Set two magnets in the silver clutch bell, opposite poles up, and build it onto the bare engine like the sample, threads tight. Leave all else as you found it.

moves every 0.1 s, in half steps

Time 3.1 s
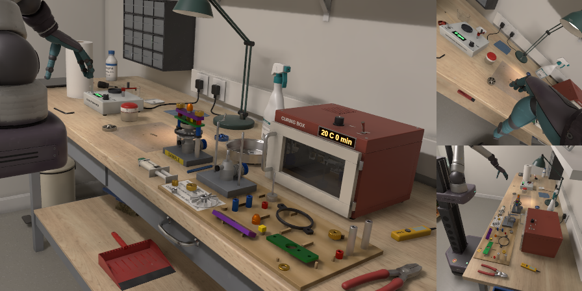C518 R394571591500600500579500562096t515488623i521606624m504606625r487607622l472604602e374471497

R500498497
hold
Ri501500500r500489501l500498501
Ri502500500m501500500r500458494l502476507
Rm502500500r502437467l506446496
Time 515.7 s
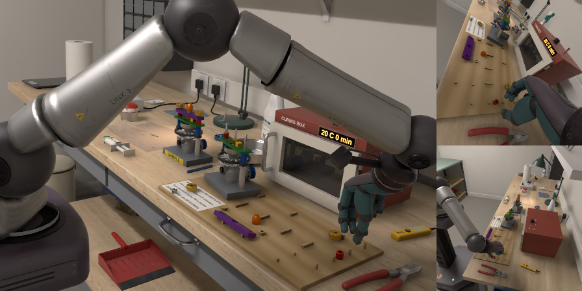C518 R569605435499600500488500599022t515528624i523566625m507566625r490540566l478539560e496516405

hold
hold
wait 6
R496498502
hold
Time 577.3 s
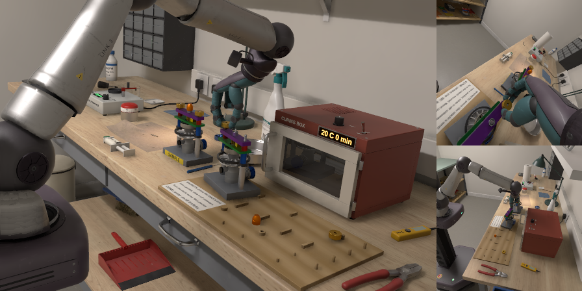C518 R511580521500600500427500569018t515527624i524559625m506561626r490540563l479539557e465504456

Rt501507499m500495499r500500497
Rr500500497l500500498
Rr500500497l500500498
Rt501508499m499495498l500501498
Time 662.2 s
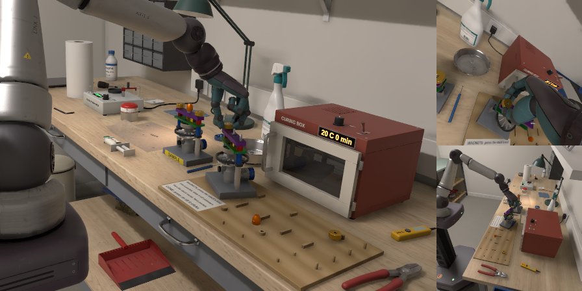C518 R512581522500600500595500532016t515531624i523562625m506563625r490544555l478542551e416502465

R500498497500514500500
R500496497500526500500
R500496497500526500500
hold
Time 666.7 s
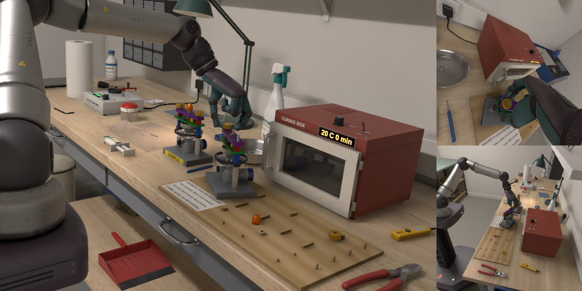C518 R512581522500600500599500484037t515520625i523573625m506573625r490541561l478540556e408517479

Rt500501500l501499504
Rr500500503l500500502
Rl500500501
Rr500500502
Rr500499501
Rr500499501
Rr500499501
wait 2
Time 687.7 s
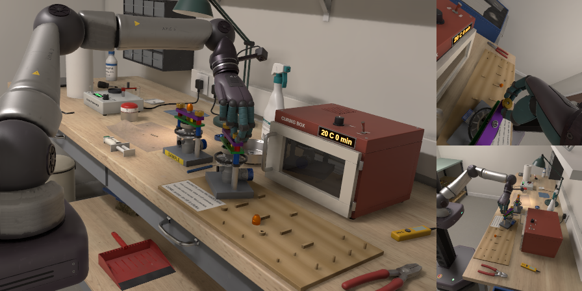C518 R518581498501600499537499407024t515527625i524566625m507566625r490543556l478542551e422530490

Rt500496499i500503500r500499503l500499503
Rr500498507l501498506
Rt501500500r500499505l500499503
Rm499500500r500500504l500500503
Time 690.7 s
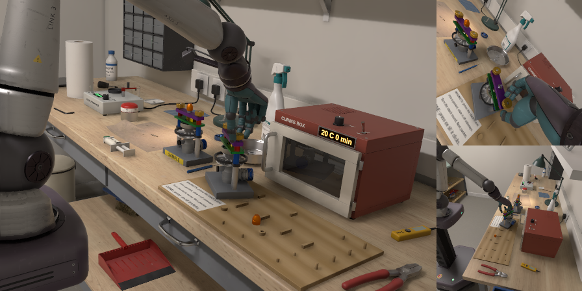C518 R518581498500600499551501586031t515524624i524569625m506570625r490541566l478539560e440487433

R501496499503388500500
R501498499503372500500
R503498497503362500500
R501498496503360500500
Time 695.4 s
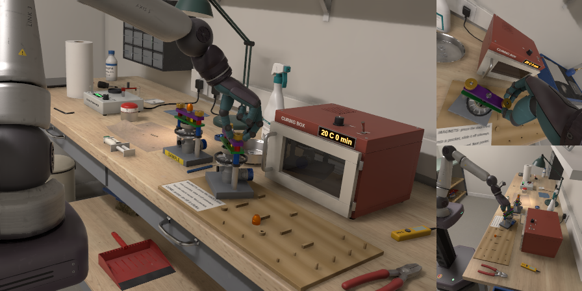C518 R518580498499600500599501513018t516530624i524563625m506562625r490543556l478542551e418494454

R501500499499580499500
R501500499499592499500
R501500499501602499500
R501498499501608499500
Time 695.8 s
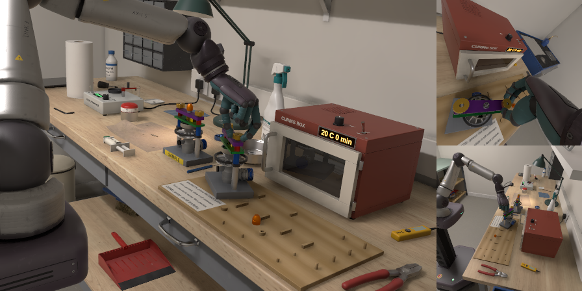C518 R518580498500600500593500464018t515530624i524563625m506562625r490543556l478542551e410508471

R501500499500612500500
R501500499500614500500
R500500497500608500500
R500500497500594500500
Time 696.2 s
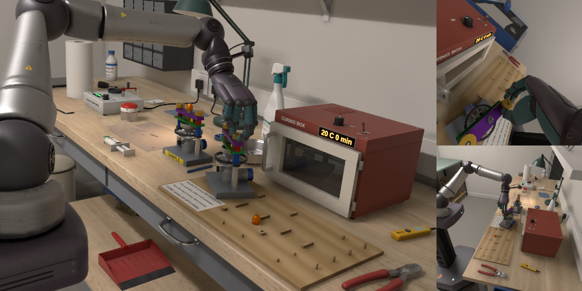C518 R518580498501600500556500417018t515530624i524562625m506562625r490543556l478542551e416523485

R500500497499564501500
R500500497500536503500t502507499i500497500m500497499
Rt501502500i500499500m500499500
Rt500499500i500501500m500501500
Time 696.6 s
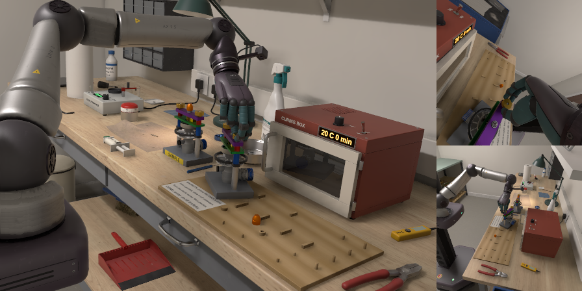C518 R518580498501600500537499407019t515529624i524563625m506563626r490543556l478542551e422528489

Rt500497500i500503500m500503500
Rt500496500i500504500m500504500
hold
Rt500499500i500503500m500504500r500499502l500499501
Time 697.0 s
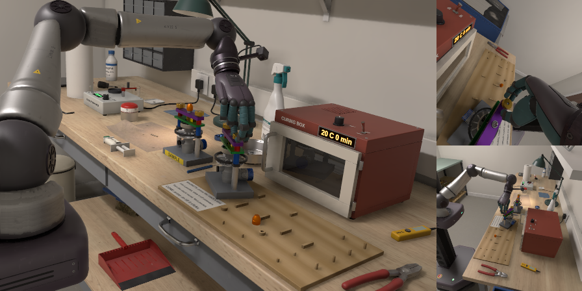C518 R518581498500600500537500407026t515525624i524566625m506566626r490543556l478542551e423528489

Rt500499500r500498506l501498505
Rr500499504l500499504
Ri500501500r500498504l501498504
Rr500499505l501498503
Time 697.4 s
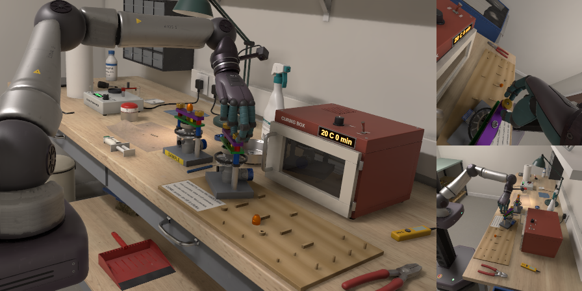C518 R518581498500600500537500407029t515525624i524569625m506569626r490540562l478539556e423528489

Rl501499503
hold
Rr500500502l500500501
Rl500500501
R500498497500496500500
R500498497500472500500l500501501
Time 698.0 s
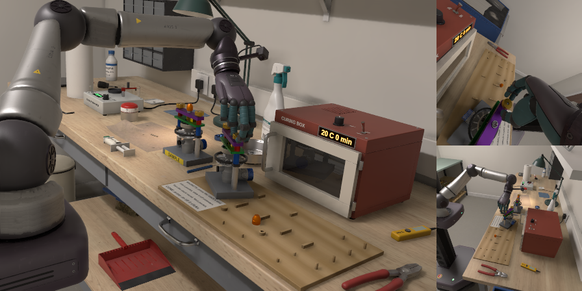C518 R518581498500600500537500407029t515525624i524569625m506569626r490540566l479539559e423528489

R500496497500442500500
R498496496501408499500e429444453
R498496496501382499500
R498498496501366499500
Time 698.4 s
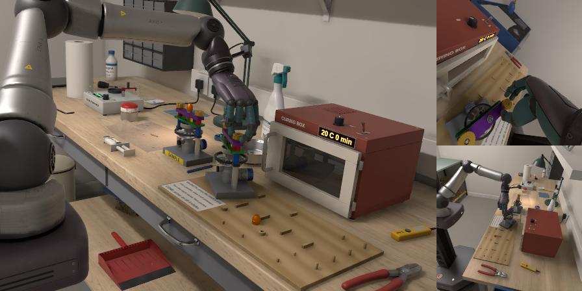C518 R518580498500600501571501430029t515525624i524569625m506569626r490540566l478539560e414520483

R498500496499360499500
R498500496500368497500
R498500496500380497500
R499500499501398499500
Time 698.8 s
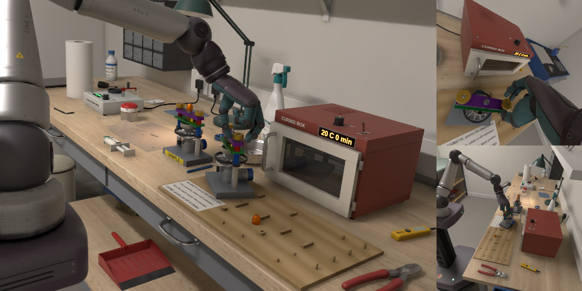C518 R518581498499600500600501495029t515525624i524569625m506569626r490540566l478539560e414500463

R499498499501414499500
R499496499501426499500
R500496497501434499500
R500494497501438499500
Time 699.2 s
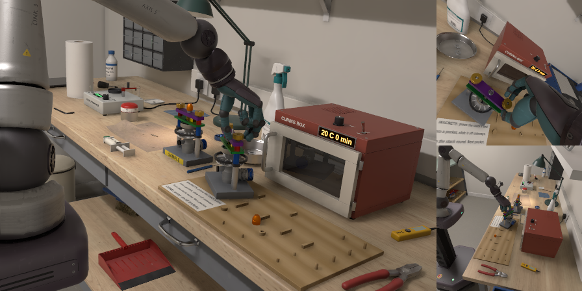C518 R518581498499600499592501539029t515525624i524569625m506569626r490540566l478539560e425490445

R498496496501440499500
R498494496501440499500
R500494497501436499500
R500494497501432499500
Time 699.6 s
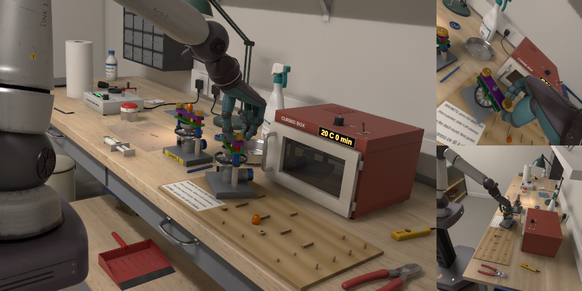C518 R518581498499600499574501567029t515525624i524569625m506569626r490540566l478539560e434487435

R500496497503426500500
R500496497503416500500
R500498497503404500500e560512509
R501498499503388500500
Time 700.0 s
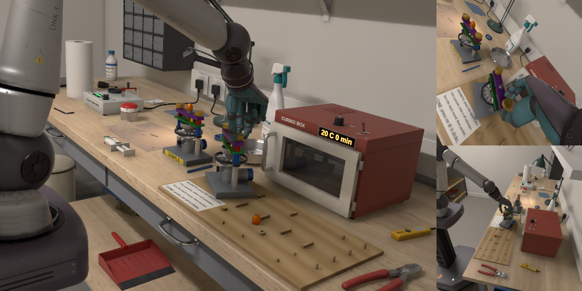C518 R518581498499600499539501592029t515525624i524569625m506569626r490540566l478539560e443487433

R501498499503374500500
R501498499503362500500
R501498496503360500500
R501498496501372501500e593554547
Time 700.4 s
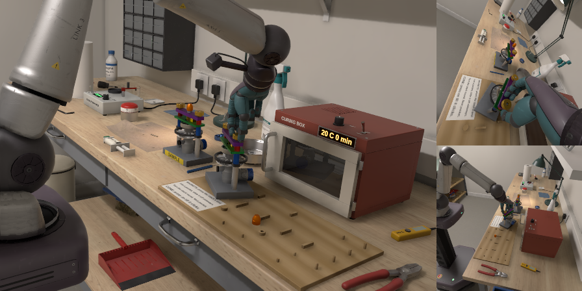C518 R518580498500600499479501598029t515525624i524569625m506569626r490540566l478539560e457493439

R501500493501392501500t500504500i500495500m500494499
R500500494500426503500
Ri500495500m500495500
Rt500503500i500495500m500496500
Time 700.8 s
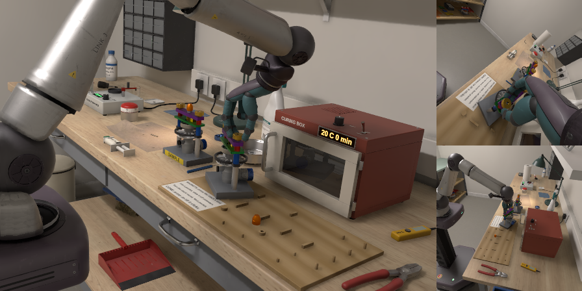C518 R518580498500600500429500570021t515528624i524564625m506564625r490540566l478539560e467499444

Rt500503500i500495500m500498500
Rt500503500i499500500m500501500
Ri499498499m500498499r500500499
Rt501506498i499495498m500495498r500500497l501500498
Rt501508498i499493498m500494498
Rr500500497l501500497
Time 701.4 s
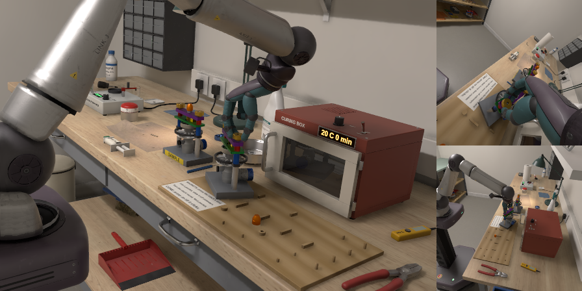C518 R518580498499600500427500569017t515530624i524563625m506562625r490540564l479539558e467499444

Rt501508498r500500497
Rr500500497l501500498
Rr500500497l500500498
hold
Rr500501497l500500498
R498500496500504500500
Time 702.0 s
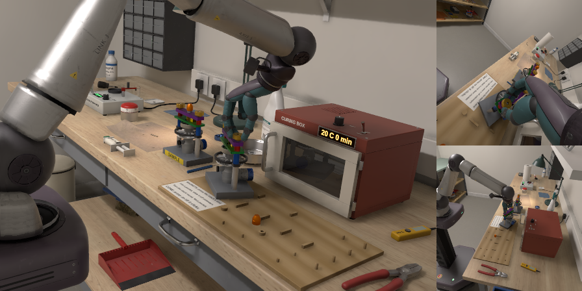C518 R518580498499600500427500569017t515530624i524562625m506562625r490540560l479540554e467499444

R498500496500522500500t500508498r500501498l500501498
R498498496501548499500
R500498497500576497500
R500500497500598500500t502508498r500501499l500501499
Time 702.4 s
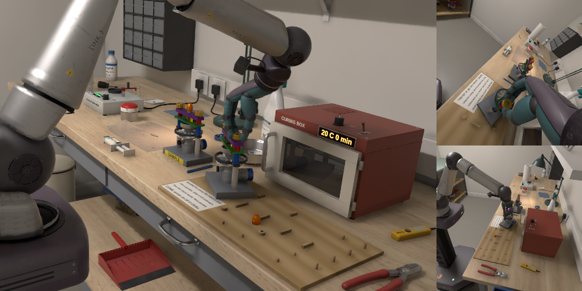C518 R518580498500600500443500582017t514530624i524562625m506562625r490541557l478540552e463496442

R500500497500612500500
R500500497500618500500
R498498496501616499500r499501499l500501499
R498498496501610499500e417470472
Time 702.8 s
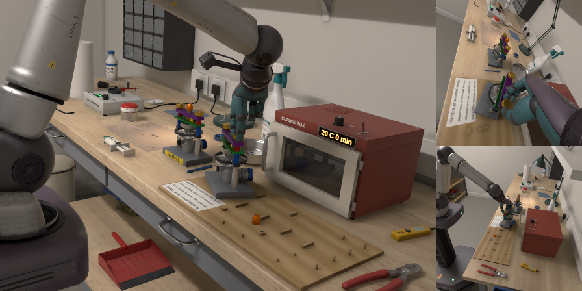C518 R518580498499600499502501600017t515530624i524562625m506562625r490542556l478542551e451490436

R498498496501598499500
R500498497501586499500
R500498497501574499500
R500498497501566499500
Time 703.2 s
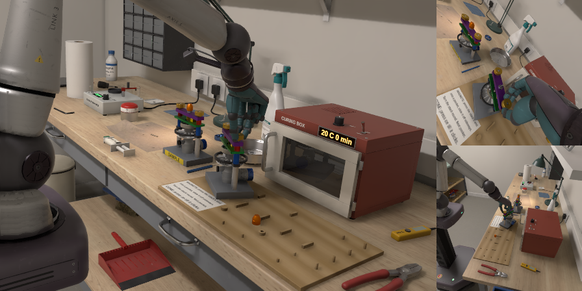C518 R518580498499600500550500587017t515530624i524562625m506562625r490542556l478542551e441487433

R500498497501560499500
R500498497500556500500
R500500497500554500500
R500500497500552500500
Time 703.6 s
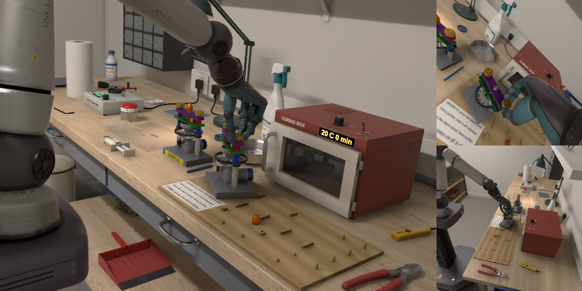C518 R518580498499600500575500567017t515530624i524562625m506562625r490542556l478542551e435486435

R500500497500550500500
R500500497500548500500e451516552
R500500497500548500500
R500498497499550499500
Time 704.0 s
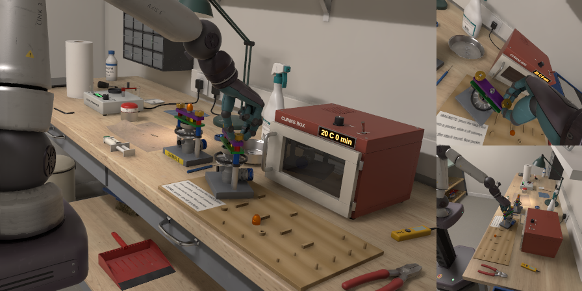C518 R518581498499600500590500544017t515530624i524562625m506562625r490542556l478542551e428488442

R500498497499552499500
R500498497500556500500
R500498497501562499500
R500498497501568499500
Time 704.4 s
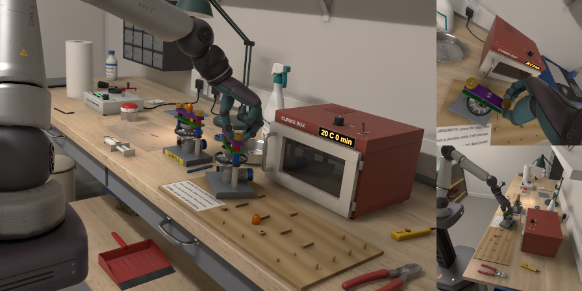C518 R518580498500600500599500516017t515530624i524562625m506562625r490542556l478542551e419494453

R499498499500580500500
R499498499500590500500
R499498499499600499500
R500500497499606499500
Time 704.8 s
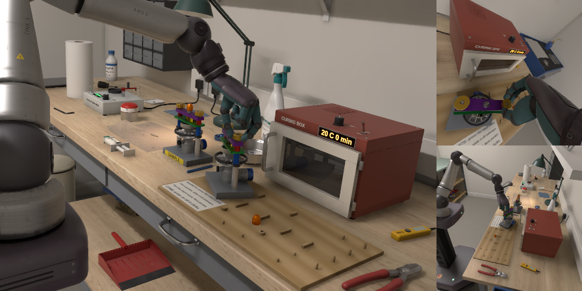C518 R518580498500600500595500470017t515530624i524562625m506562625r490542556l478542551e412507470

R500500497500612500500
R500500497500612500500
R500500497500606500500
R500500497500592500500t502510497i500496499r500501500
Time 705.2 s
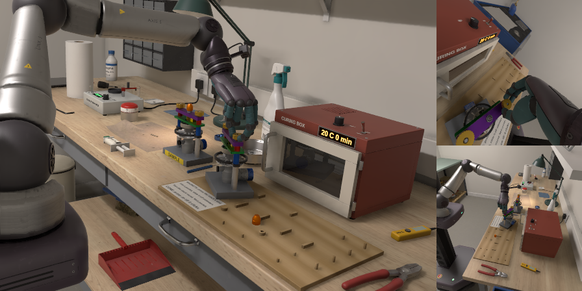C518 R518580498501600500561500421017t514529624i524562625m506562625r490542556l478542551e417522484

R500500497500564500500
Rt501507498i499497499m500497499
Rt500502500i499499500m500499500
Rt500499500i500501500m500501500r500499500
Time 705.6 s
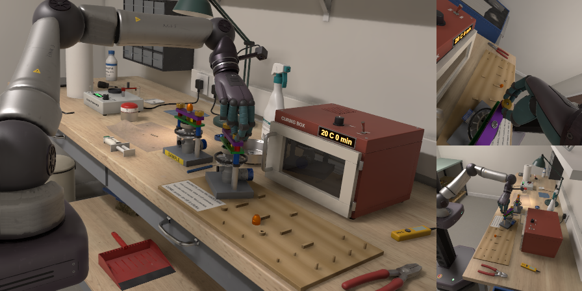C518 R518581498501600500537499407018t514529624i524562625m506562625r490543556l478542551e423526488

Rt500497500i500503500m500503500
Rt501495500i500505500m500505500
Rt501495500i500506500m500506500r500500503l501498503
Rt501498500r500499503l501497505
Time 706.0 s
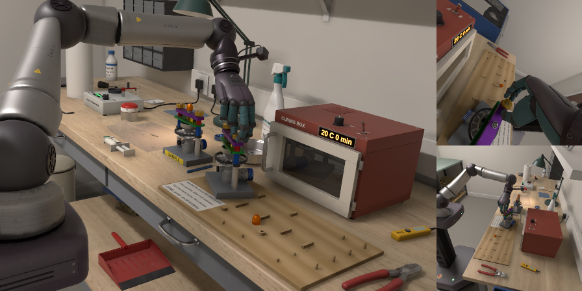C518 R518581498501600500537500407028t515524624i524567625m506567625r490542557l478542551e423527488

Rr500498507l500499503
Rr500500504l500499505
Rr500500503
Rr500500502l501499504
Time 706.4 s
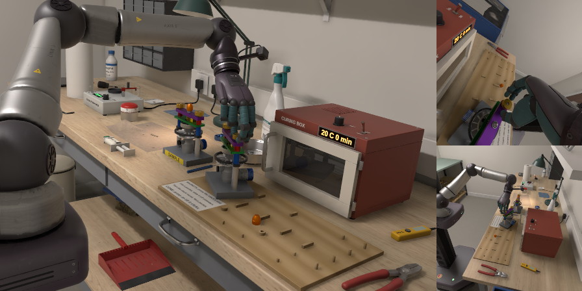C518 R518581498501600500537500407030t515524624i524569625m506569625r490541563l478539558e423526488

Rr500500502l501500502
Rr500500502
Rr500500502
hold
R500498497500496500500
R500498497500472500500
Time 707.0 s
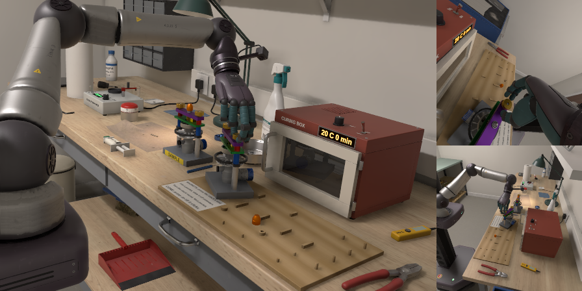C518 R518581498501600500538500408030t515524624i524569625m506569625r490541566l479539560e423526488

R500498497500442500500
R497498497500408500500
R497498497500382500500
R497498497500366500500
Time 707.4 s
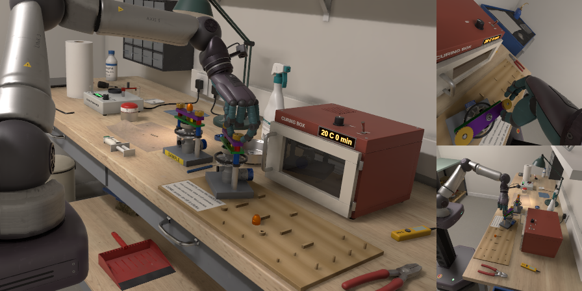C518 R518580498500600500578501437030t515524624i524569625m506569625r490541566l479539560e415518481

R498500496500362500500
R498500496500368497500
R497500497500380497500
R497500497501398499500
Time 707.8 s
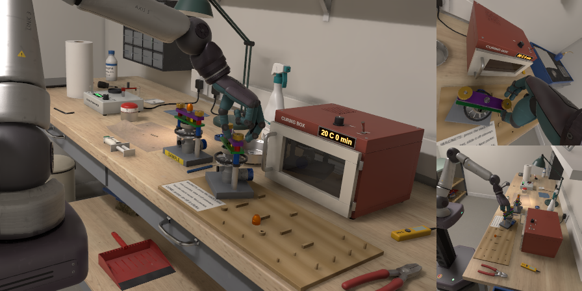C518 R518581498499600500600501502030t515524624i524569625m506569625r490541566l479539560e415499461

R499498499501414499500
R500498497501426499500
R500496497501434499500
R500494497501438499500
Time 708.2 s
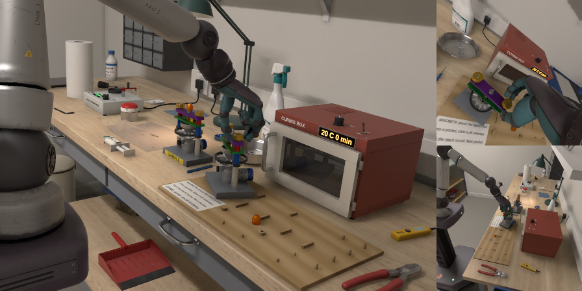C518 R518581498499600499591501542030t515524624i524569625m506569625r490541566l479539560e426489444

R498494496501440499500
R498496496501438499500
R500496497501436499500
R500496497503432500500
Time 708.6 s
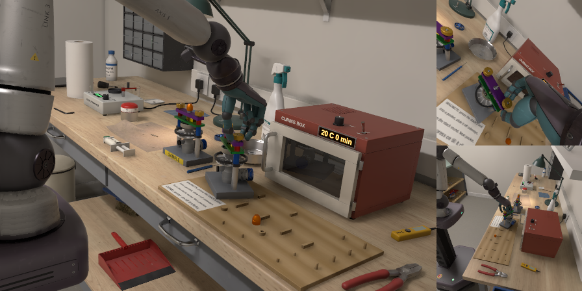C518 R518581498499600499571501570030t515524624i524569625m506569625r490541566l479539560e435487434

R501494499503426500500
R500496497503416500500e551506496
R500496497501404499500
R501496499503388500500
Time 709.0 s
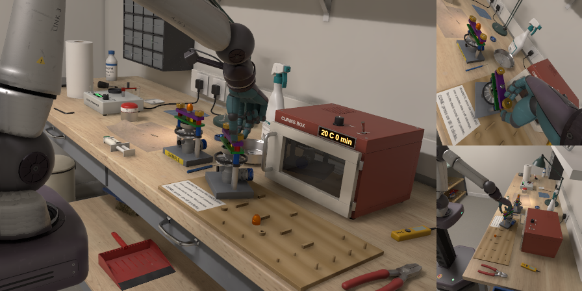C518 R518581498499600499539501592030t515524624i524569625m506569625r490541566l479539560e443487433

R501498499503374500500
R503498497503362500500
R501498496503360500500
R500500494501370501500e595552545
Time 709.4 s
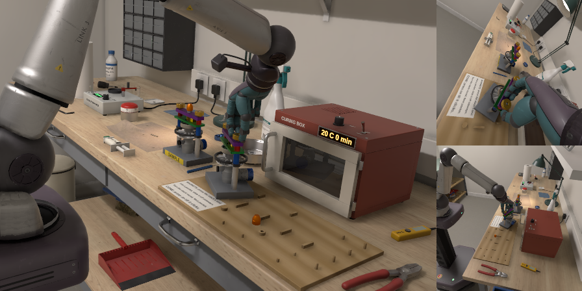C518 R518580498501600500461501592030t515524624i524569625m506569625r490541566l479539560e458492438

R500500494501392501500t500504500i500495500m500495500
R500500494500426503500
Rt500504500i500495500m500495500
Rt500503500i500495500m500495500
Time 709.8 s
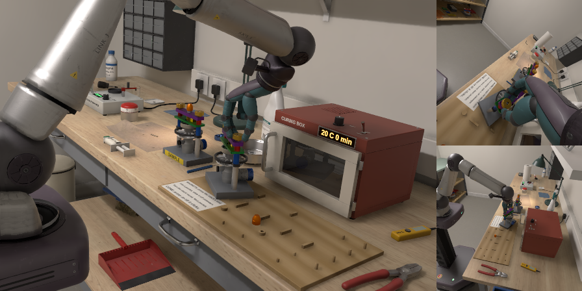C518 R518580498499600500428500569021t515528624i524564626m506564625r490541566l479539560e468498443

Rt500503500i499494500m500495500
Rt500501501i499500500m500500499
Rt500503499i499498499m500498499
Rt501508498i499495498m500496498r500500497l500500498
Rt501509497i499494498m500495498l501500497
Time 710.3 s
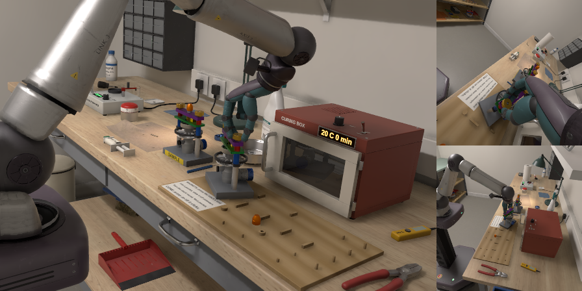C518 R518580498499600500427500569019t515530624i524563626m506563625r490541565l479539559e468499443

Ri499494498m500495498r500500497
Rr500500497l501501497
hold
Rr500500497l500500498
Rr500500497l500500498
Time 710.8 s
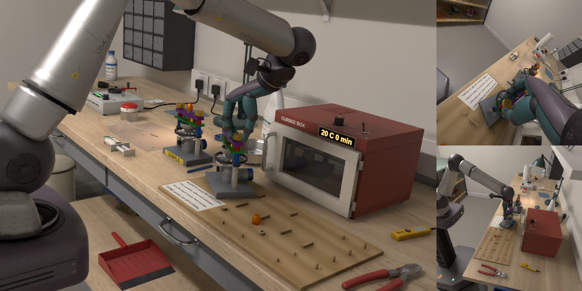C518 R518581498499600500427500569018t515530624i524563625m507563625r490541560l479540555e468499443

hold
R500498497501504499500r500501497l500501498
R500498497501522499500
R500498497500546500500
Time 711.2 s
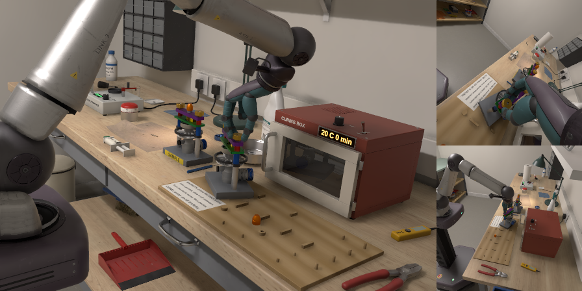C518 R518581498499600500428500569018t515530624i524563625m507563625r490541557l479541552e468498443

R500498497500572500500r499501499l500501499
R500498497500592500500
R500498497500604500500
R498498496500610500500
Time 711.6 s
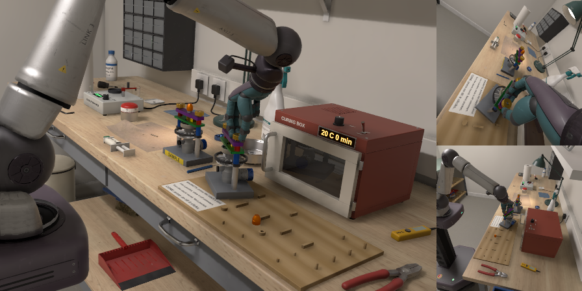C518 R518581498499600500460500592018t515530624i524563625m507563625r490542556l478542551e459493438

R498498496501610499500
R498498496501606499500e417472474
R500498497501596499500
R500498497501586499500
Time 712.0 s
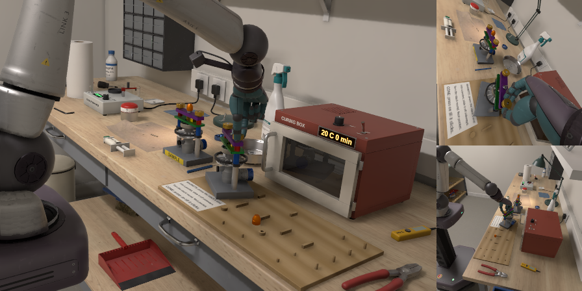C518 R518581498499600500524500597018t515530624i524562625m507563625r490542556l478542551e446488434

R500498497501574499500
R500498497501566499500
R500498497501560499500
R500498497500556500500
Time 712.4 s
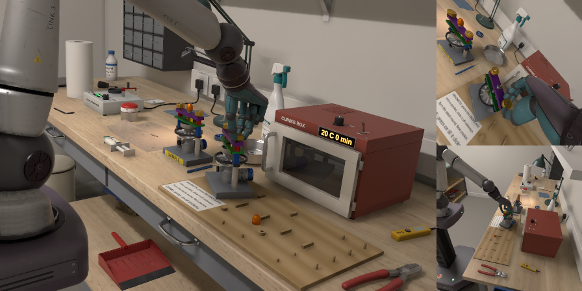C518 R518581498500600500559500581018t515530624i524562625m507563625r490542556l478542551e439486432

R500498497500552500500
R500498497500550500500
R500498497500550500500
R500498497500548500500
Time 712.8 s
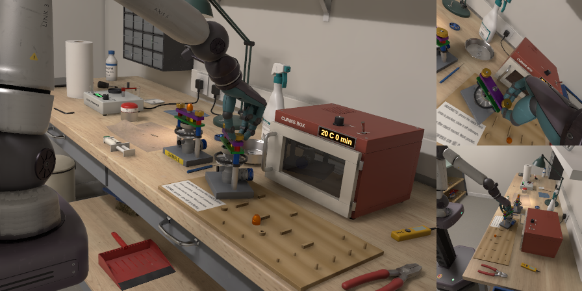C518 R518581498500600500579500561018t515530624i524562625m507563625r490542556l478542551e434487435

R500498497500548500500
R500498497500546500500
R500498497500546500500
R500498497501548499500e447526565
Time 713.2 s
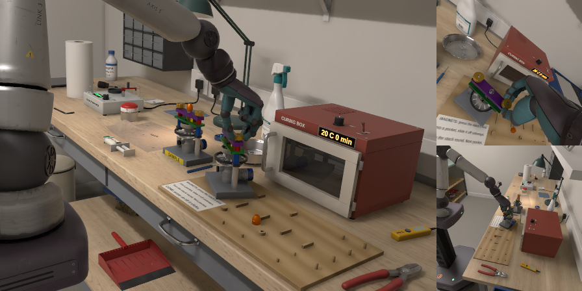C518 R518581498499600500592501539018t515530624i524562625m507562625r490542556l478542551e427489442

R500498497500552497500
R499498499500556497500
R499498499500562500500
R500498497500570500500
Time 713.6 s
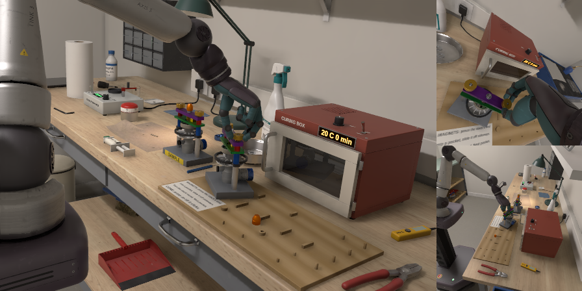C518 R518581498500600500600500510018t515529624i524562625m507562625r490542556l478542551e418495454

R500498497500582500500
R500498497500590500500
R500498497500596500500
R500498497500600500500t500509498i500496499r500501499
